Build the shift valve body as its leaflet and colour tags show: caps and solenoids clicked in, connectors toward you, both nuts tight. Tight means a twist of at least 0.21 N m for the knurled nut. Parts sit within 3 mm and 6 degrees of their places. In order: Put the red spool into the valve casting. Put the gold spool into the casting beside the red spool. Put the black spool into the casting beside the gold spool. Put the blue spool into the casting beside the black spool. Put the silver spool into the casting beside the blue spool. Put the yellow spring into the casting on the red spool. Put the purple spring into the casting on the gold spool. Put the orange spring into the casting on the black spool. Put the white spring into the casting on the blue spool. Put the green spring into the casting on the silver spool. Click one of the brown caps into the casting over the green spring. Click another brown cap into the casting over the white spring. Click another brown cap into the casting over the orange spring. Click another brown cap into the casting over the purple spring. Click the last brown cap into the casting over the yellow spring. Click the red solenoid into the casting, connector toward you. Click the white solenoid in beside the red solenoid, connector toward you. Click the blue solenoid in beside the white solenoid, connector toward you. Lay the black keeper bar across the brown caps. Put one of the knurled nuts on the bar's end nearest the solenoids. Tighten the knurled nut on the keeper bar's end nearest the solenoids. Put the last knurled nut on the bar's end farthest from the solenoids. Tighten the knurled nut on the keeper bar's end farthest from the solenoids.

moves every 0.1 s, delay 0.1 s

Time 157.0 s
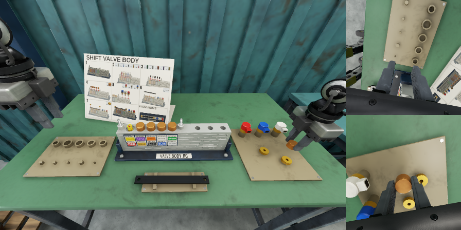C540 R599593328500600500502500400028e626530262 L418562320500600501498499600031e381510258 E492540

R448482503
R448481503
R447482502
R447482503
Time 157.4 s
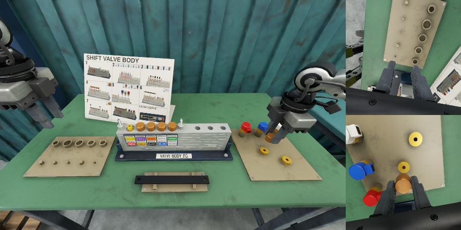C540 R579586329501600500502500400028e623525272 L418562320500600501498499600031e381510258 E492540

R447482503e478481534
R447483503e473477534
R446483503e470479533
R446484503e467483532
